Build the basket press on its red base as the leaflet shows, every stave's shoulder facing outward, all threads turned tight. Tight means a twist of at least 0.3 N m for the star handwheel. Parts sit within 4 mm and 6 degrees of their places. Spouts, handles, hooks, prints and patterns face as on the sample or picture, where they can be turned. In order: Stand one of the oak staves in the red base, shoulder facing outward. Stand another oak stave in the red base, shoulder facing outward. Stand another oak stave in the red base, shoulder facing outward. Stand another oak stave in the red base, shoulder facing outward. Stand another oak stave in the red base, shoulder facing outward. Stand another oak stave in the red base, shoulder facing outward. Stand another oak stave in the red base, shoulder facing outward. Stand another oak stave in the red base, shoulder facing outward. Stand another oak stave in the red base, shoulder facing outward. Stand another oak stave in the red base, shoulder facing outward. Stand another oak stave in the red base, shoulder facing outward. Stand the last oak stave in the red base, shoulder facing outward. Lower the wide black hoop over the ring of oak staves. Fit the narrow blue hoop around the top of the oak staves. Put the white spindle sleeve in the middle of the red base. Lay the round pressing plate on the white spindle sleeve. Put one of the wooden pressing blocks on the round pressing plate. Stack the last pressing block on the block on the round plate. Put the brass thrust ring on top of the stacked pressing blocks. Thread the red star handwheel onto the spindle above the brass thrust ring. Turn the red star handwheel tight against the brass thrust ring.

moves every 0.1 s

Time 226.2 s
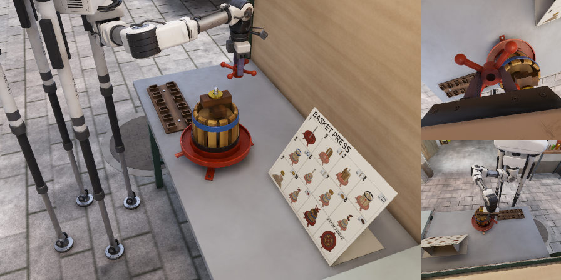C540 R524689573500600499522500403038e450633522

R473468458500488500500e459492481
R475470460500489500500e463492486
R479474466500490500500
R483478471500491500500
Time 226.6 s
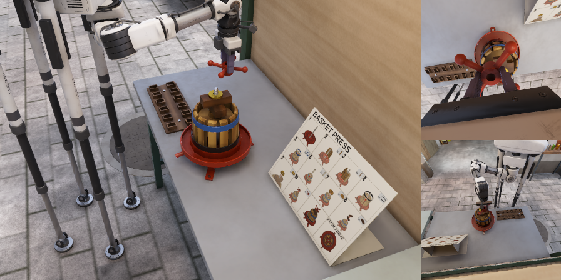C540 R514677556500600500538500407038e434630515

R486486477500493500500
R489494482500495500500
R493505489500497500500
R496513494e495506497
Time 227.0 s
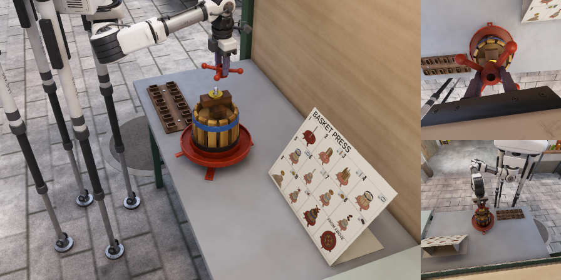C540 R508675548500600500546500411038e427632512

R499514498e497504498
R500509500
hold
R499500500
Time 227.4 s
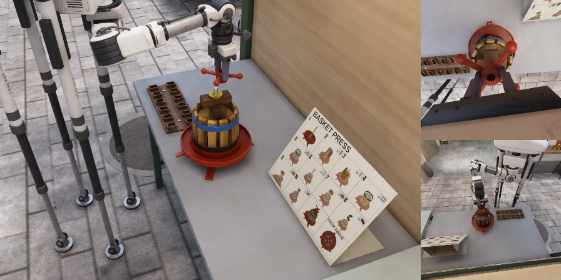C540 R508679548500600500546500411038e426633512

hold
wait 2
R497500498
R493502496
R489503495
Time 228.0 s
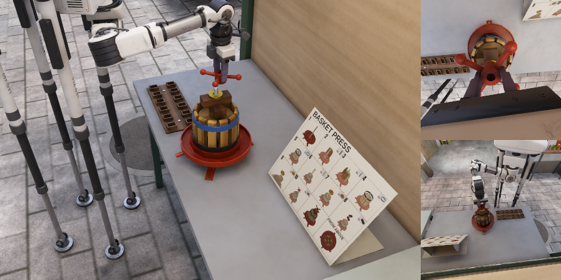C540 R507680547500600500545500411038e424634511

R488504495
R492506496
R496507498
R498507499
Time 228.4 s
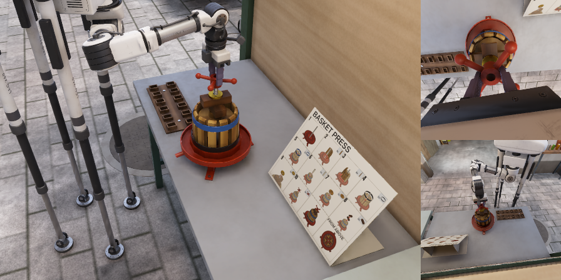C540 R503683545500600500546500411038e421636510

R499507500
R500506500
R501505500e500500500
R500504500e499499500
